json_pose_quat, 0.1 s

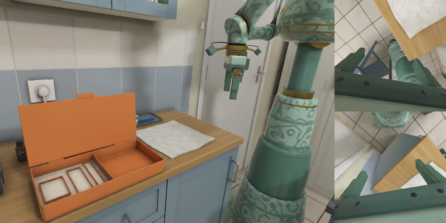R 288 -45 236, 2 2 -100, -19 98 2, 110. L 369 296 235, -1 -1 -100, 1 -100 1, 110. Base. Camera 510 1005 378, 9 -94 -32, -99 -12 6
{"right": {"position": [0.288, -0.045, 0.236], "rotation": [0.012, -0.096, 0.995, 0.011], "gripper": 0.110}, "left": {"position": [0.369, 0.296, 0.235], "rotation": [0.003, 1.000, 0.005, -0.007], "gripper": 0.110}, "base": [0.000, 0.000, 0.000]}

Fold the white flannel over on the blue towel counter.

{"right": {"position": [0.297, -0.028, 0.244], "rotation": [0.034, -0.213, 0.976, 0.022]}}
